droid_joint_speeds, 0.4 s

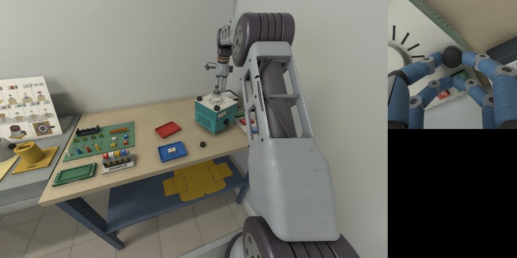R joints 18 48 53 0 79 9, 991 -225 171, 0 1 -100, 89 -46 0, 21, tips 18 -18 147, 18 19 146, -18 6 142, -18 -5 142. Torso joints 319. Base. Head -19 39. Camera 321 162 503, 74 -26 -63, -33 -94 0

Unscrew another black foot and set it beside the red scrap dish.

[-0.02, 0.14, -0.26, 0.00, 0.12, -2.17, 0.95, 0.000, 0.000, 0.000, 0.000, 0.000, 0.000, 0.000, 0.000, 0.000, 0.000, 0.000, 0.000, 0.000, 0.000, 0.000, 0.000, 0.00, 0.00]
